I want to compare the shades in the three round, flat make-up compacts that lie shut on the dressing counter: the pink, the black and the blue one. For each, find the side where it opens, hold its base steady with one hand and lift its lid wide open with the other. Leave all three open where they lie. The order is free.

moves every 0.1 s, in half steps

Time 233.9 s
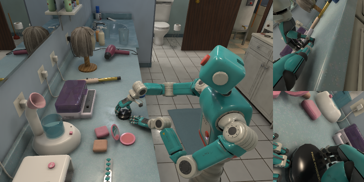C533 R488660439492600497405492469063t508488579i513565583m502561583r491557580l482558572e554641470 L511670425471593521575536444019t537431549i517405564m503399564r488404564l474419557e557657360

L495498502m498499500
L494498504500500496500m498499500
L493500506503500493500
L495500507508500490500m497498499
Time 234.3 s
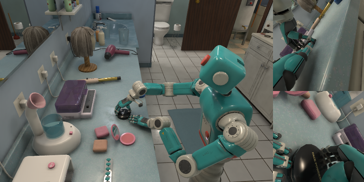C533 R488660439492600497405491469063t506490579i513566582m501562583r491559580l482558572e554641469 L510669425472593524575536445019t537431549i517405564m503400567r488404564l474419557e557657361

R507500494498500499500t505505502m502489499r500498500 L497500507512500486500m497496496
R507498494499500497500 L498500506516500481500m497496496
R507498494500500496500 L497500507515500478500m497497497e488490502
Rt507504501m502486499r500498501 L498498506512500475500
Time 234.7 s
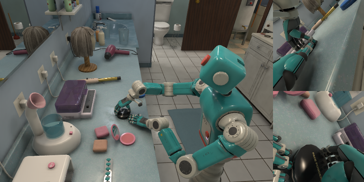C533 R488660439494600497405493470063t504491580i513568582m501564583r490560580l482558572e553640469 L510668427482592535578535449018t537431549i517405564m503400568r488404564l474419557e557657360

R507500492497498497500t505509502i501489502m502489499r502497500 L498494504511502472500m497497497
R507500494497498497500 L498494504509504471500
R507500494498500495500r502498500 L498494504507506473500
Rt508505502i501487503m502486499r501496500 L498496504505504478500
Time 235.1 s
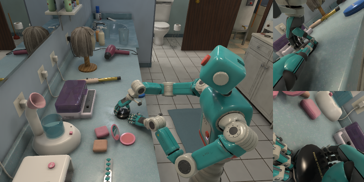C533 R488660439497600496405496470063t502493580i513570581m501566582r490563580l482558572e552640469 L511666427497591542582527450018t537431549i517405564m504401569r488404564l474419557e555655360

Lm496496496
Rt510504502i500484503 Lm496496496
L499504502
Lm495495494
Rt511510502i501482502m502484499
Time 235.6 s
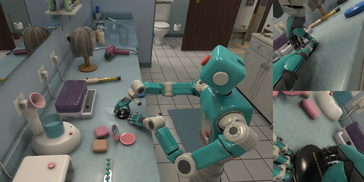C533 R488660439497600496405496470063t503492580i512570582m500566582r490562580l482558572e552640469 L511666427498590543583526450018t537431549i517405564m504401570r488404564l474419557e555655360

Rt511524503i501475502m502481498r501494501 L502506501
Rt512531501i501472501m502479497r501492500 L503506499m495494493
L503504497498502495500
Ri500472501r501493500 L505502498m495494492
